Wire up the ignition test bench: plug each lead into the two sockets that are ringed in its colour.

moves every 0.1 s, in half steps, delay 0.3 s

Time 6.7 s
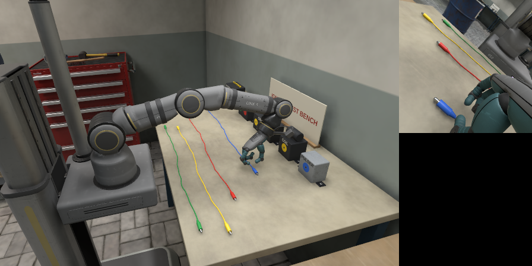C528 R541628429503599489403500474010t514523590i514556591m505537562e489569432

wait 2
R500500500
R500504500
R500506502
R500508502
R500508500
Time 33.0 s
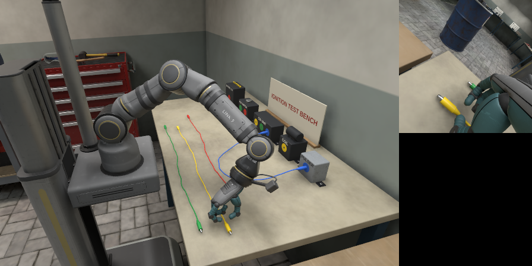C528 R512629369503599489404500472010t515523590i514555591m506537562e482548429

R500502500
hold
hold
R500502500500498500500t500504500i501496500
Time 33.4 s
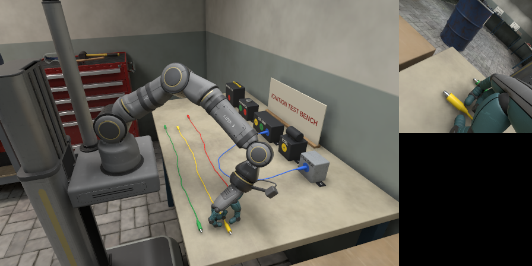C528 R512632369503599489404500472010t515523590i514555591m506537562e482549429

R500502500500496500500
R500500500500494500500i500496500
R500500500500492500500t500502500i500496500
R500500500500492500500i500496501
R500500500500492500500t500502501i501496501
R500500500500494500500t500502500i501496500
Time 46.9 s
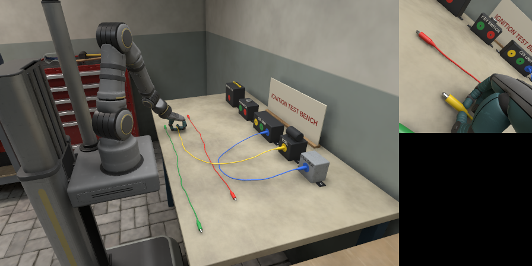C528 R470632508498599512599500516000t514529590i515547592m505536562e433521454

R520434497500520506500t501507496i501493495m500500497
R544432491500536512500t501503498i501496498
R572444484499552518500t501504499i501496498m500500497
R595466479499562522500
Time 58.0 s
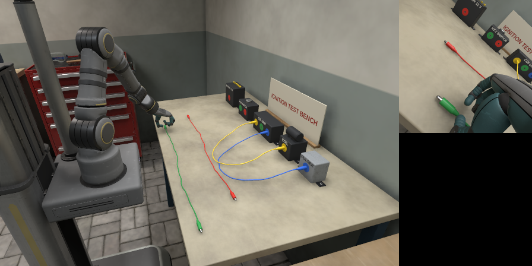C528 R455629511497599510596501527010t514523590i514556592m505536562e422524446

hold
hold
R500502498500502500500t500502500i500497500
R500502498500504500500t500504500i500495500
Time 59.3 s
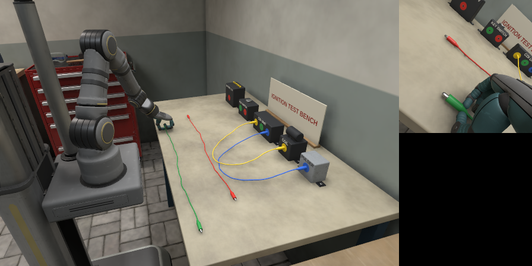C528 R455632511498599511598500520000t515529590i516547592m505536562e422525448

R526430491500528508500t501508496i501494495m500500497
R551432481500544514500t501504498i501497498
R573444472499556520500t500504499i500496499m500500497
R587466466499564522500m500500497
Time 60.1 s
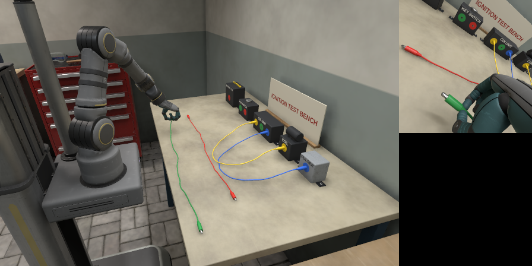C528 R467618506491599513598512483000t514530590i516545591m505536557e425522442

R587498464509566518500t501506497i501494497m500500498
R585498464511566518500t501507497i501493497m500501498
R587496464514566516500t501508496i501492495
R587496462516566514500t501509496i501491495m500501499
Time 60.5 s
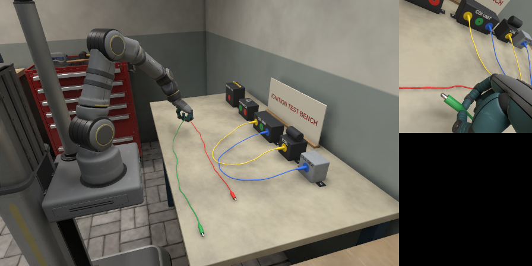C528 R483617500485596523579526445000t515530590i517545591m505536555e432525445

R589496462518566512500t502510495i501490494
R591496461520566511500t502512494i502489493
R593496461520564509500
R589496462518556506500
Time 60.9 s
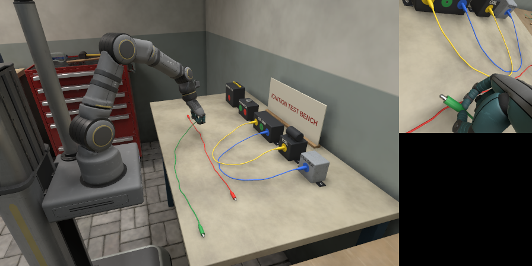C528 R496616496487593535554536424000t514531590i516544591m505538553e439529446

R579498468514546504500
R553498477510530502500
hold
Rt501510495i502491494
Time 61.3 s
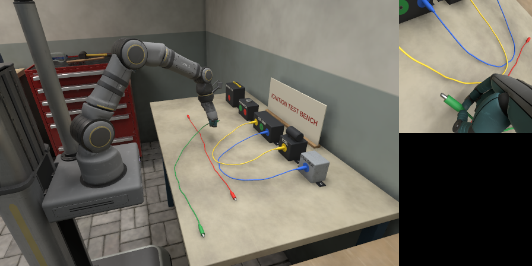C528 R511616490497588548523547415000t514531590i516544591m505538553e447533446

Rt501506498i501494497
Rt501505498i501495497
hold
hold
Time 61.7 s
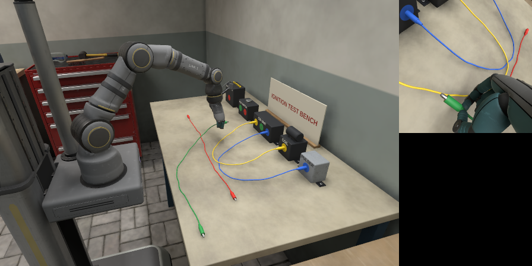C528 R516615488501586550514550414000t514531590i516544592m505538553e449534445

hold
hold
hold
R498500500 B501503500
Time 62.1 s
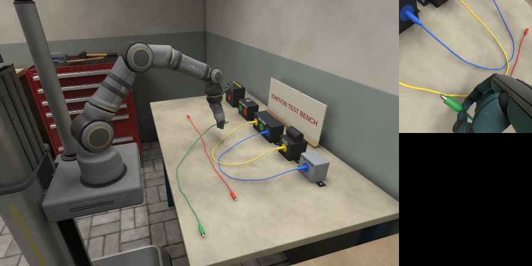C528 R516615488501586550514550414000t514531590i516545592m505538553e449534446

B504513500
B508526500
B512540500
B515550500
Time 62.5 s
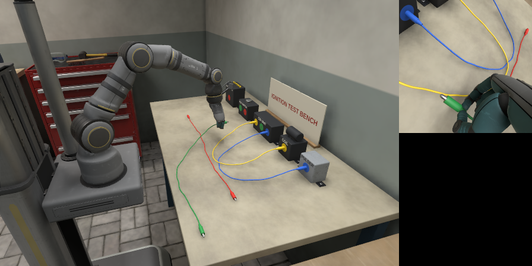C528 R516615489501586551514550415000t514531590i516545592m505538553e449534447

R502500502 B517557500
B518560500
B518559500
B517554500
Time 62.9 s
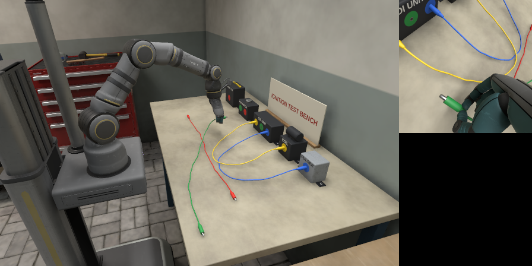C528 R517615507501586551514550414000t514531590i516545592m505538553e449534468

B514546500
B511535500
B507522500
hold
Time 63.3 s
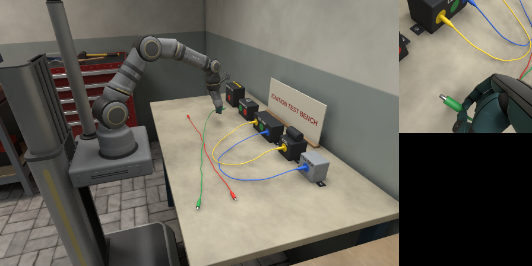C528 R518616532501586550514550414000t514531590i516545592m505538553e450534491

hold
hold
hold
hold
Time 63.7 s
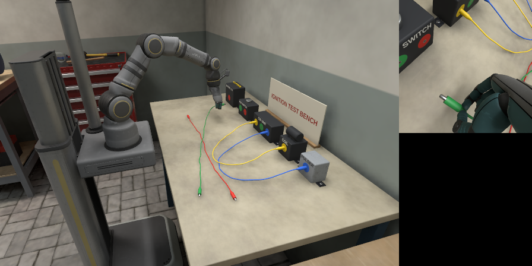C528 R518615540501586550514550414000t514531590i516545592m505538553e451534497

hold
hold
R512512502
R524526505
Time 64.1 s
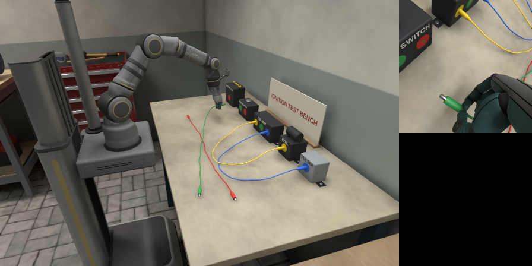C528 R518615540501586550514550414000t514531590i516545592m505538553e451534497

R540536509
R550536511
R554526513
R552516511t501507497i501493496
R536506507502500500500t501508496i501492495
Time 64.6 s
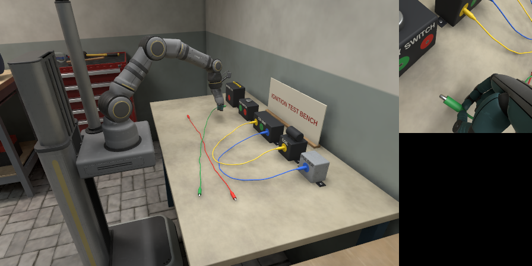C528 R522620541501586550514550414000t514531590i516545592m505538553e455539500

R520502503t502509495i502491494
Rt502508496i502492495
Rt501505498i501494497
hold
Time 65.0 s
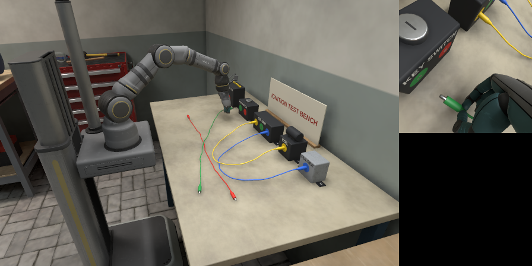C528 R530622543501586551514550414000t514531590i516545592m505538553e460545501

hold
R514500500500502502500
R530500503498502504500
R538502505
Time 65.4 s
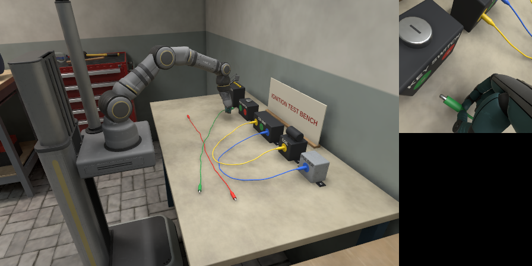C528 R530623543501586551514550415000t514531590i516545592m505538553e460545501

R536502505500502504500
R524500505
R516500502
R512500502
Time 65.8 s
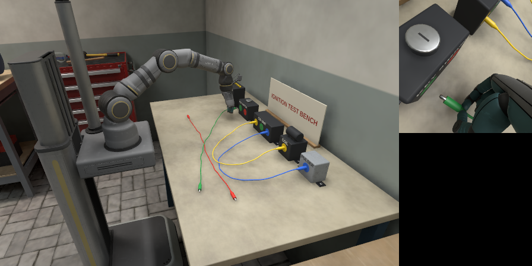C528 R535623544500587550512550414000t514531590i516545592m505538553e464552503

R512498500
R510498500
R510498500
Rt501506497
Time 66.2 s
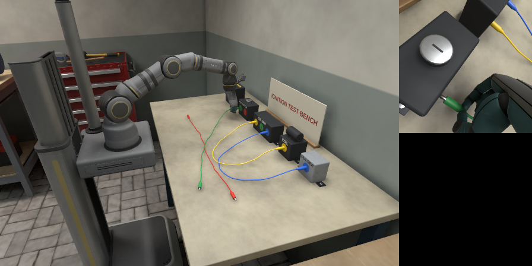C528 R538623545499586550511550414000t514531590i516545592m505538553e466556503

Rt502508496i502492495
R504498500t502509496i502491495
Rt503510495i502490494
Rt503511495i502489493
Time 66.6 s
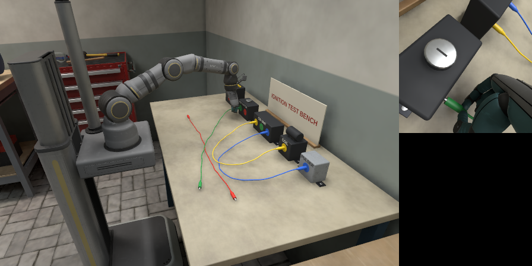C528 R539623545499586550511550414000t513531590i516545592m505538553e467558503

Rt503512494i503488492
R508498502t504517489i504483487
R512498504500500498500t505521485i505480483
R516498504
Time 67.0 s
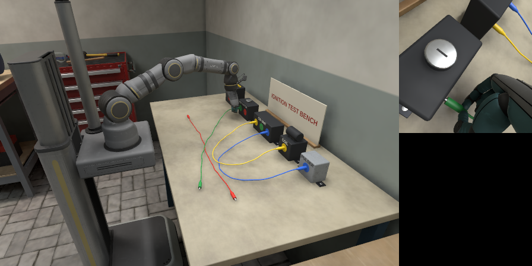C528 R539623545499586550511550414000t513531590i516545592m505538553e467558503

R518498504
R520498505
R522498507
R514498504
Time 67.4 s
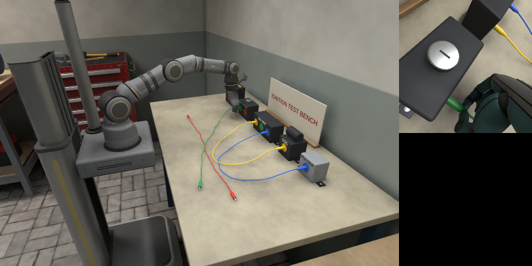C528 R539623545499586550511550414000t512532590i516545592m505538553e468561503

R504496500
R500498498
hold
hold
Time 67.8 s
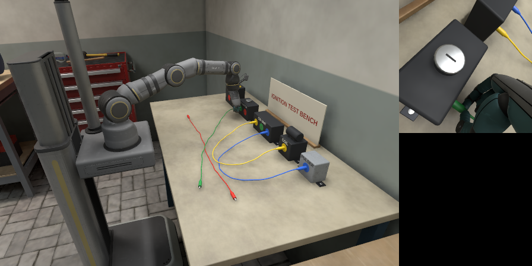C528 R541623546499587550511550414000t511533589i516545592m505538553e469564504

R502498500
hold
hold
R502496500500498500500i505480484
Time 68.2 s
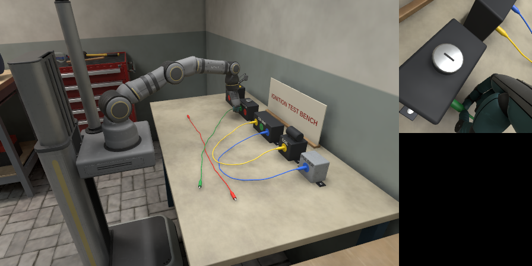C528 R540623546500586550511550414000t513532590i516545592m505538553e468561503

R500496500t504514491i503486490m500500502
R496496498t502502497i500499497m500500504
R492492498t502492501i499509500m500499508
R484478496t501490502i499511500m500499504
R476462489t501490502i499510500m500500502
R463446473498506500500t500496500i499504500m500500502
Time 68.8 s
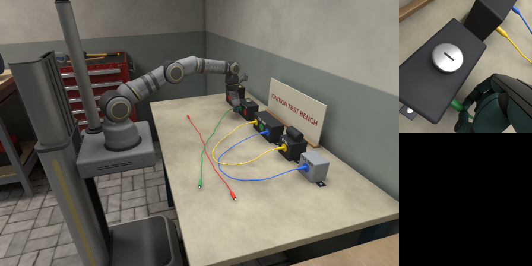C528 R540623546499586550512550414000t514532590i516546591m505537556e468560503

R453440453496514500500m500500503
R444450418492528500500m500500503
R441468386488542500500t500501500
R444486362484552500500i500499500
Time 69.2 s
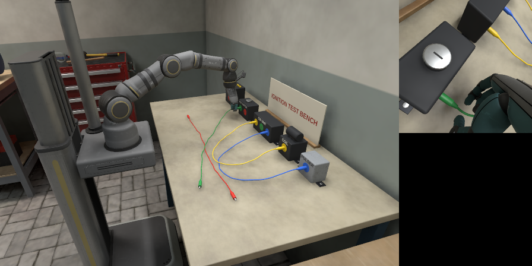C528 R536616543500587550511550414011t515522591i514556591m505537560e463548501

R448498351482560502500
R450506347480564503500
R452510347480568505500
R452510349480570507500
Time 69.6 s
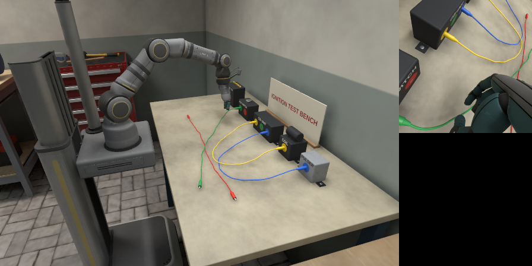C528 R526611522514590541486543411010t515523591i514556591m505537562e453534495

R454508351480570509500
R456508353480570511500
R458508353482570513500
R458510353484570516500
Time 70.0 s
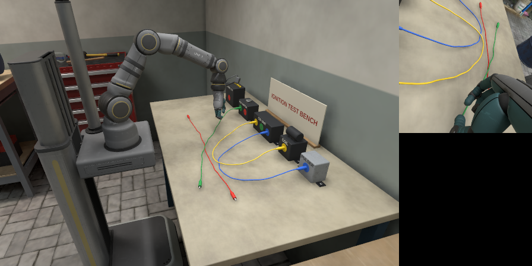C528 R519613499523594526455534417010t515524591i514555591m505537562e448528489

R458508353486570516500
R458508351488570518500
R456508349488570518500
R456510347489566520500
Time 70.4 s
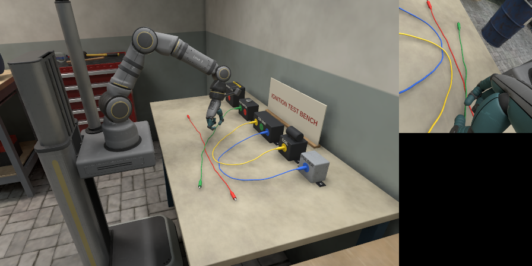C528 R512614474523597507423522439010t515524591i514555591m505537562e450528485

R458510349492564518500
R460508355496556516500
R464508365498550514500
R467506385498540512500e540532443
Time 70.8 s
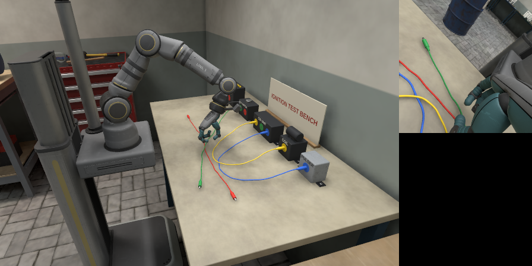C528 R504616448512599493404510474010t515524591i514555591m505537562e458532479

R475506407498530510500
R484504442498518506500
hold
hold
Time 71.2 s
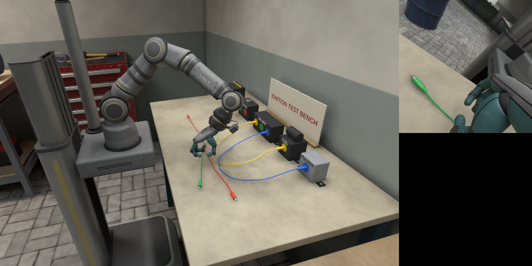C528 R498617426501599490400502502010t515524591i514555591m505537562e465537470

hold
hold
R500516488
R499534476
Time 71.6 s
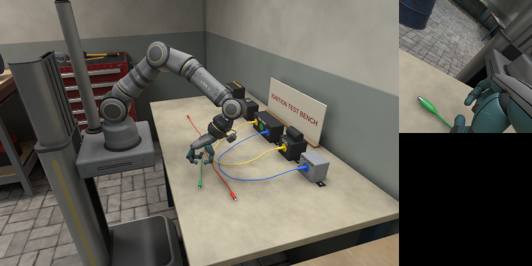C528 R496618420499599489400500507010t515524591i514555591m505537562e466539468

R497548468500502500500
R497552470
R499550478
R498546484
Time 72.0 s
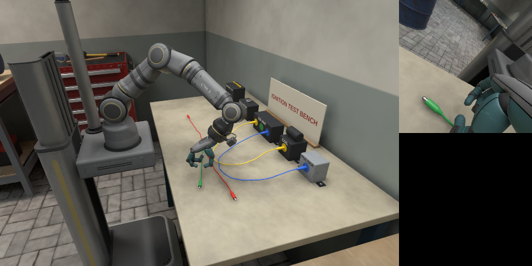C528 R496622417499599489400500508010t515524591i514555591m505537562e468541467

R500536492
R500526496
hold
hold
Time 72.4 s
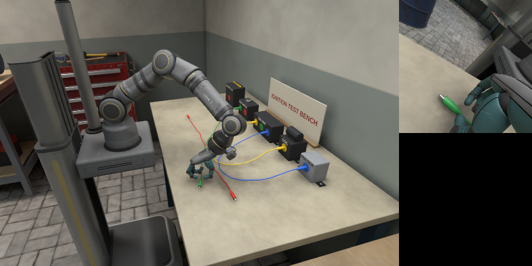C528 R495630414499599489400500508010t515524591i514555591m505537562e471546465

hold
R500502500500498500500t500502500i500498500
R500502500500496500500t500504500i500495500
R500502500500494500500
R500500500500494500500i500496500
R500500500500492500500t500502500i500496500
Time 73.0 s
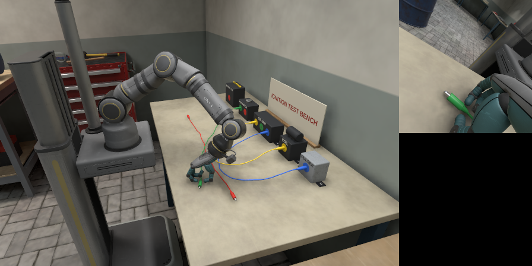C528 R496632414499599489400500508008t515525590i515554591m505537562e472546465

R500500502500492500500i500496500
R500500502500492500500t500502500i501496500
R500498500500494500500t500503500i501496500
R500486500i501496500
